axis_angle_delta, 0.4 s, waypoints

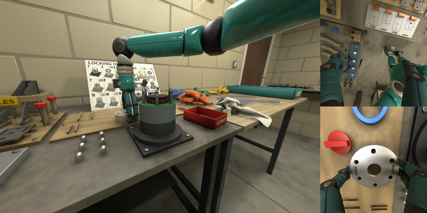R 572 -226 882, 0 0 -100, -98 18 0, 97, tips 0 -56 146, 12 58 147, -12 58 147. L 339 403 1263, 0 0 -100, 0 -100 0, 126, tips 0 75 145, 12 -74 147, -12 -74 147. Base. Head -40 15. Camera 175 -60 1018, 74 -62 -26, -64 -77 0

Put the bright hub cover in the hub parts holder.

right position: 0.0 0.0 0.0; gripper: 10.2; thumb: 0.0 -0.3 0.0; index: 0.0 0.3 0.0; middle: 0.0 0.3 0.0
left position: 0.0 0.0 0.0
base: 0.0 0.0 0.0
